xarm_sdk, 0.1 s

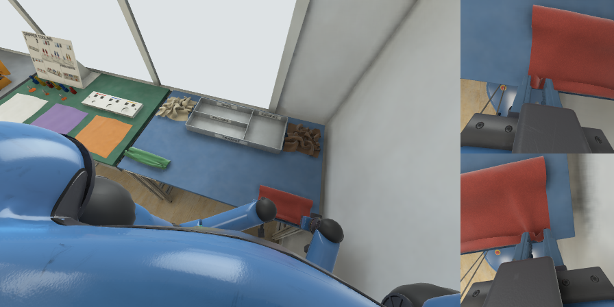R 316 -261 42, 28 -1 -96, -2 -100 0, 22. L 320 -57 42, 28 -1 -96, -3 -100 1, 22. Base. Camera 95 20 856, 49 15 -86, 29 -96 0
right.set_servo_cartesian([315.9, -261.3, 41.9, 179.8, -16.0, -1.2])
right.set_gripper_position(197)
left.set_servo_cartesian([320.4, -56.8, 42.0, 179.7, -16.0, -1.7])
left.set_gripper_position(197)
base.move(0.0, 0.0, 0.0)

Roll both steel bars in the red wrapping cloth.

right.set_servo_cartesian([320.9, -257.1, 55.6, 180.0, -13.3, -1.2])
right.set_gripper_position(279)
left.set_servo_cartesian([327.9, -50.9, 56.0, 180.3, -13.2, -5.1])
